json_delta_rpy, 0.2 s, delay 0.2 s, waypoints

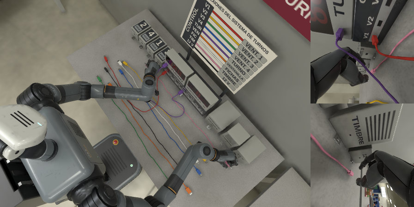R 616 -473 868, -2 -70 -72, 94 -25 23, 16, tips 16 24 123, 25 69 125, 6 44 75, -13 40 66. L 614 244 875, 2 71 -71, -94 -23 -26, 17, tips 17 -23 123, 26 -69 125, 6 -44 75, -13 -40 67. Base. Camera 289 -247 1982, 18 24 -95, 80 -60 0

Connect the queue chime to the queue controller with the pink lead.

{"right": {"position": {"x": 0.5, "y": 0.4, "z": -0.3}, "rotation": {"roll": -0.2, "pitch": -0.1, "yaw": 0.6}, "grip": 0.16, "thumb": {"thumb_x": -0.5, "thumb_y": -0.3, "thumb_z": 0.0}, "index": {"index_x": -0.2, "index_y": -1.8, "index_z": -1.0}, "middle": {"middle_x": 0.0, "middle_y": 0.3, "middle_z": -0.9}, "ring": {"ring_x": -0.2, "ring_y": 0.1, "ring_z": -0.3}}, "left": {"position": {"x": 4.7, "y": 17.8, "z": -3.1}, "rotation": {"roll": 0.0, "pitch": 0.0, "yaw": -0.2}, "grip": 0.18, "thumb": {"thumb_x": 0.1, "thumb_y": -0.1, "thumb_z": 0.0}, "index": {"index_x": -0.1, "index_y": -0.1, "index_z": 0.0}, "middle": {"middle_x": 0.0, "middle_y": 0.0, "middle_z": 0.1}, "ring": {"ring_x": -0.3, "ring_y": 0.0, "ring_z": -0.8}}}
